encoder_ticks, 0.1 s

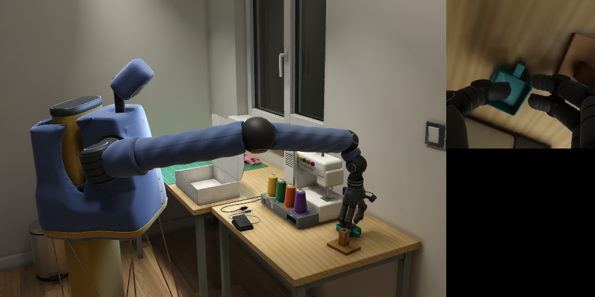R joints 103 2 -118 58 -67 29 -87, 964 86 54, 0 11 -99, -55 -83 -9, 23, tips 0 -24 158, 15 21 160, -15 21 160. Torso joints 545. Camera 835 -1647 858, -21 94 -27, 98 21 -4
3221,2068,706,2704,1282,2374,1053,23,0,-24,158,15,21,160,-15,21,160,545

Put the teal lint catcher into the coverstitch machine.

3203,2020,642,2589,1276,2475,1034,25,0,-24,159,15,23,159,-15,24,160,545
